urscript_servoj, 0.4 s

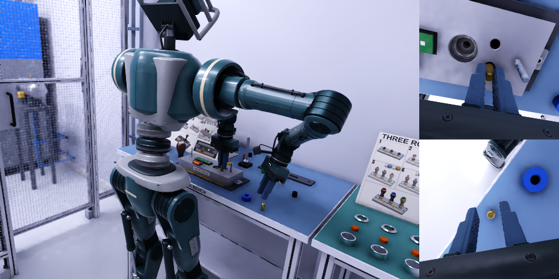R joints 71 96 -109 133 -96 65 -106, 185 -330 68, -24 21 -95, 64 77 1, 28. L joints 74 -1 -103 104 -109 82 109, 271 -85 68, 0 0 -100, 2 -100 0, 11. Torso joints 491. Base. Camera -655 -759 540, 74 60 -30, 65 -76 8
servoj([1.2397, 1.6820, -1.9023, 2.3282, -1.6835, 1.1384, -1.8523]) # right
rq_move(190) # right
servoj([1.2856, -0.0191, -1.7978, 1.8125, -1.9016, 1.4285, 1.9059]) # left
rq_move(230) # left
set_torso([0.491])
set_base([0.000, 0.000, 0.0000])

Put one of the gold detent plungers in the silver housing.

servoj([1.2707, -0.0217, -1.8140, 1.7967, -1.9186, 1.4134, 1.9005]) # left
rq_move(254) # left
